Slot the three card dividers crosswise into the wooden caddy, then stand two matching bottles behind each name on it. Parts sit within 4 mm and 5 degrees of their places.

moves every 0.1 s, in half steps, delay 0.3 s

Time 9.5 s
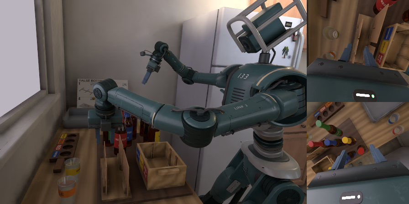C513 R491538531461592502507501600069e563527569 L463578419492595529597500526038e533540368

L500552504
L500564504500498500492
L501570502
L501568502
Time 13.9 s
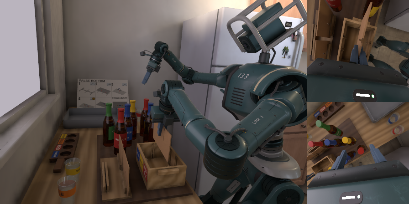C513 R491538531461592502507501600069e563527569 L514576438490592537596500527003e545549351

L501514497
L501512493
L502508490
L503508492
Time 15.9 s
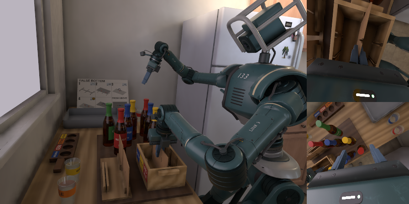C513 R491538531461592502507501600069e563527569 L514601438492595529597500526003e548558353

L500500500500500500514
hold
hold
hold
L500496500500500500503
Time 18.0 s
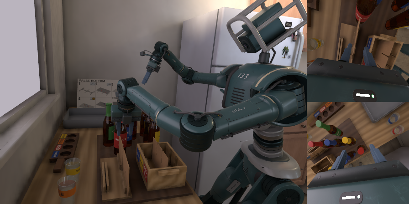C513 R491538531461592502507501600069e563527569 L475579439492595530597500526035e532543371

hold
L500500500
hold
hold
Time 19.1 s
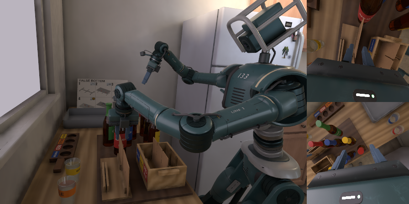C513 R491538531461592502507501600069e563527569 L475586439492595529596500527022e534548371

L500538500
L500518500
hold
hold
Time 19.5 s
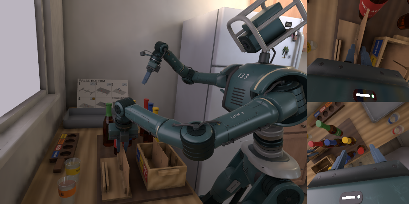C513 R491538531461592502507501600069e563527569 L475599440492595529596500527018e535552372

L499500498500500500482
hold
hold
hold
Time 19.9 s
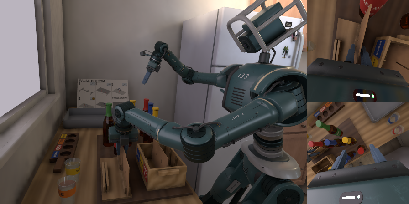C513 R491538531461592502507501600069e563527569 L475600440492595529596500527013e535553372

hold
hold
L500476500
L500452500
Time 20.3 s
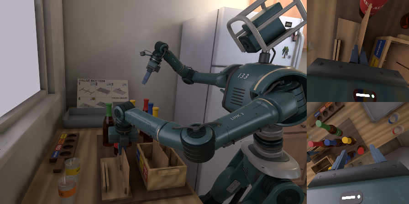C513 R491538531461592502507501600069e563527569 L475600440492595530596500527003e535553372

L498426501500494500500
L499416503500488500500
L498412501501476502500
L497416499501466502500
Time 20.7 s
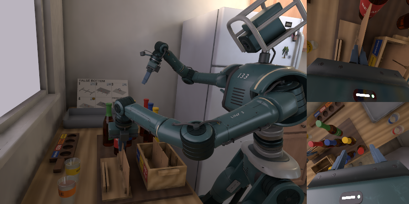C513 R491538531461592502507501600069e563527569 L475590440491595529595500530003e534549371

L499420498501460502500
L503426501502460504500
L513446503502460504500
L524464503503460501500e502500495
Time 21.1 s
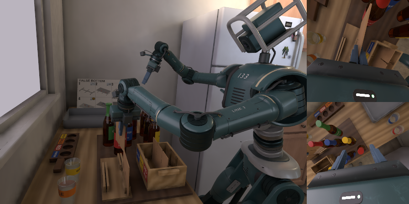C513 R491538531461592502507501600069e563527569 L475574440483595527587501549003e532542370

L537482506503460501500
L545494509501460502500
L549502509501460502500
L552504509501460502500
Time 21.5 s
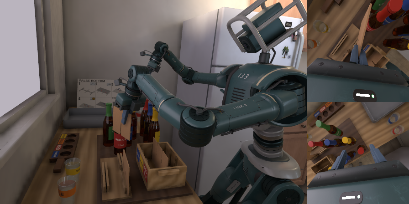C513 R491538531461592502507501600069e563527569 L481565440473594522567502574003e533541368

L553506507501460502500
L551506508501460502500
L554506509501460502500
L555506510503460501500e493484508
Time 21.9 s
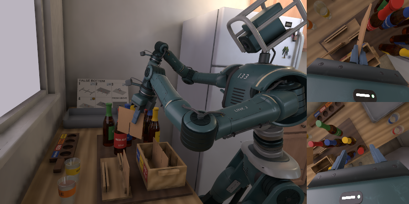C513 R491538531461592502507501600069e563527569 L492566442465593514543503590003e534543367

L555506510503460501500e489466505
L554504509501458502500e487458509
L554504509501460502500e486460516
L554504509503460501500e486458521
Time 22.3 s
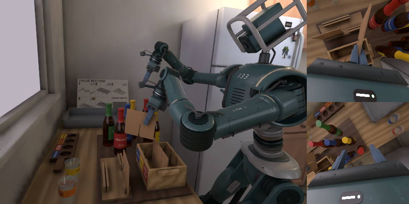C513 R491538531461592502507501600069e563527569 L501567443461592506519502598003e532540369

L554504509503460501500e486462525
L551504508501462502500e487470531
L541504506501468502500e489478528
L531504504500478500500e493488522
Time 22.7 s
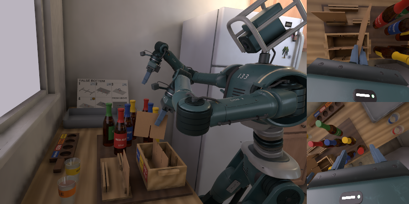C513 R491538531461592502507501600069e563528569 L514568445459591494487501599003e530532373

L515502503500488500500e496492513
L505500502
L500500500
hold
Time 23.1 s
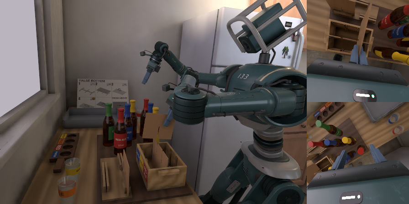C513 R491538531461592502507501600069e563527569 L519569446459590488473500596003e528529378

hold
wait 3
L499508498
L498514496502500499500e503496492
L498520496e503492492
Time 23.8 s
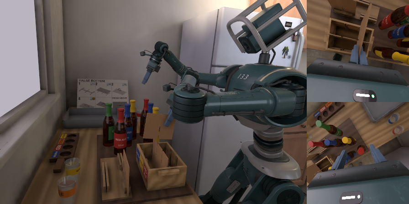C513 R491538531461592502507501600069e563528569 L519569445459591488473500596003e528529378

L499522498e501486493
L500524500e500492496
L500524500e500492500
L501524502e500498500
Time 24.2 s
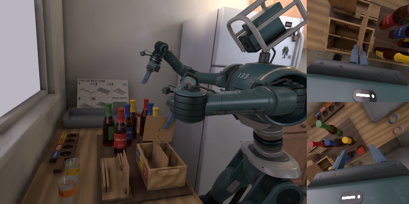C513 R491538531461592502507501600069e563527569 L519573445459591489473500596003e528528377

L500524500e500498500
L500522500e500498500
L502520499
L504514503
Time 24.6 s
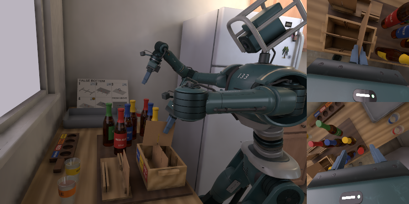C513 R491538531461592502507501600069e563527569 L519578445459591489473500596003e528527376

L506510504
L508508503
L507506501
L502508499501500493500
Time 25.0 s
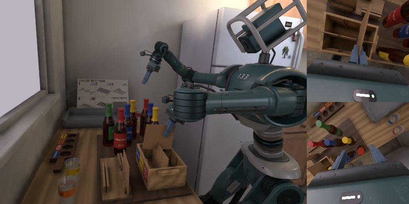C513 R491538531461592502507501600069e563527569 L520581445459591489473499596003e528528377

L497512499504500487500
L492516497505500484500
L492522497505500484500
L494532496503500489500
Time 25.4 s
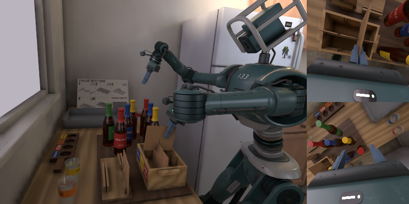C513 R491538531461592502507501600069e563527569 L519583445464593491473499596003e528529376

L496542497
L499548498499500498500
L500550500
L500544500
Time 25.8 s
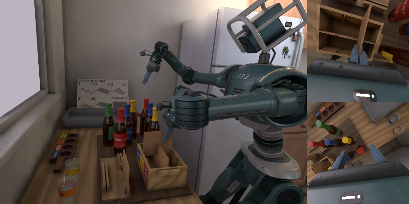C513 R491538531461592502507501600069e563528569 L518589445470595493474499596003e529533373

L500534500
L500524500
L500518500
hold
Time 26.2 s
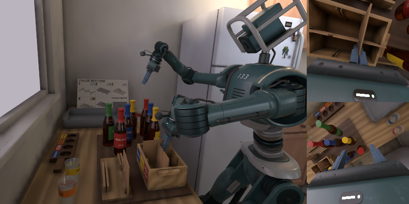C513 R491538531461592502507501600069e563528569 L518598445471595492474500596003e530538374

hold
hold
L500500500500500500514
hold
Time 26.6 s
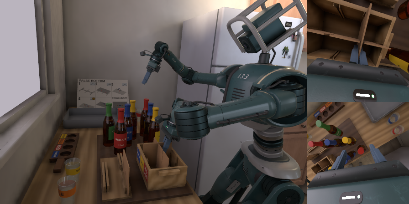C513 R491538531461592502507501600069e563527569 L518600445470595492474500596003e530539374

hold
L500500500
L500490500500500500503
L500470500
L500440500500500500507
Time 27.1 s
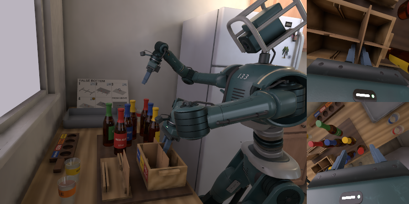C513 R491538531461592502507501600069e563528569 L518600445470595492474500596017e530539374

L499414498
L491410491500508500504e498446487
L481430480500522500500
L474458471500534500500
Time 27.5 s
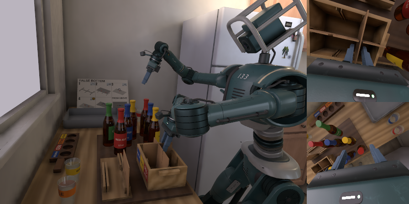C513 R491538531461592502507501600069e563528569 L518592445470595492474500596027e530533374

L471482465500538500500
L471494465501538502500
L471498465501538502500
L471500465501538502500
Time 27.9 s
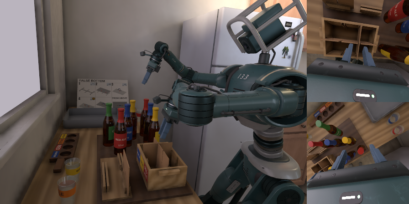C513 R491538531461592502507501600069e563528569 L514579440470595498494500600031e532527365

L471502465500538500500
L471500465498538501503
L471500465499538503500
L473500464501538502500
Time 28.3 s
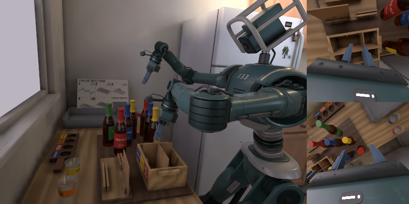C513 R491538531461592502507501600069e563528569 L508579432470595507521499598031e538527354

L473500464500538500500e526496467
L473500464500538500500e525492469
L471500465498538501500
L473500464499538503500
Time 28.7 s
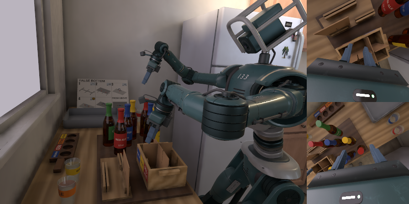C513 R491538531461592502507501600069e563528569 L503579426473595514544499590034e543527346

L473500464501538502500
L473500464500538500500
L473500464500538500500
L473500464499538503503
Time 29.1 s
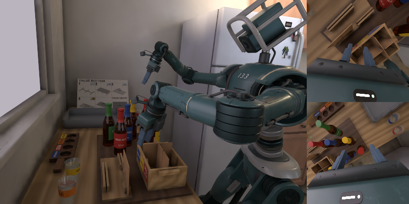C513 R491538531461592502507501600069e563527569 L497579419477595521567500575034e547526341

L475500464499538503500
L476500465500538500500
L476500465500538500500
L478500471500532500500
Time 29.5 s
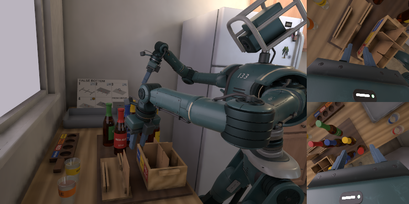C513 R491538531461592502507501600069e563527569 L491579412483595526584500554037e549527340

L484500477498524501500
L491502487498514501500
L495502496500506500500
hold
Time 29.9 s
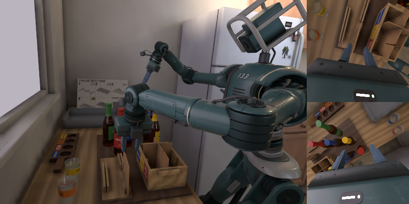C513 R491538531461592502507501600069e563527569 L486579405491595529595499530037e549527340

hold
hold
hold
hold
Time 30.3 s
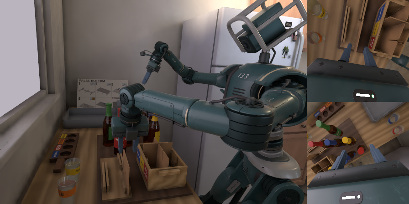C513 R491538531461592502507501600069e563527569 L485579404492595530596499528037e549528340

hold
L500514500500500500497
L501530502500500500489
L501552502
L500566504499500503492
L501574502
L501568502
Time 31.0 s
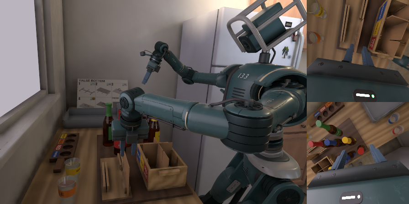C513 R491538531461592502507501600069e563527569 L485586404492595529596499528022e548530341

L500552500
L499538498
L499520498
hold
